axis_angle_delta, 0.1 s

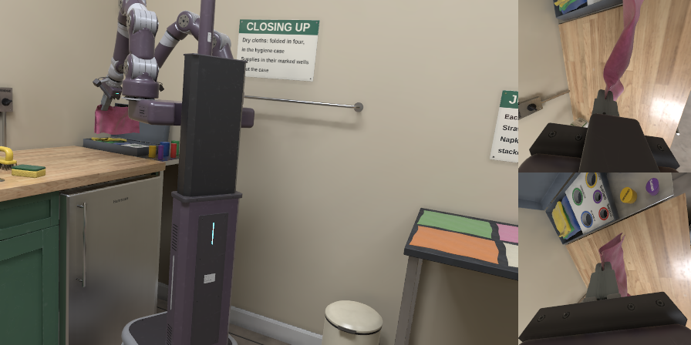R 527 39 1162, 50 14 -85, -82 -24 -52, 3. L 482 194 1159, 49 14 -86, -83 -23 -51, 3. Base. Camera -1449 762 1270, 78 -59 -18, -59 -80 9

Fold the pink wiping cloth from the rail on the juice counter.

right position: 3.2 2.8 -2.1; rotation: 0.26 -0.50 0.82 4.3; gripper: 0.4
left position: 2.2 2.4 -2.2; rotation: 0.15 -0.50 0.85 4.1; gripper: 0.4
base: 0.0 0.0 0.0
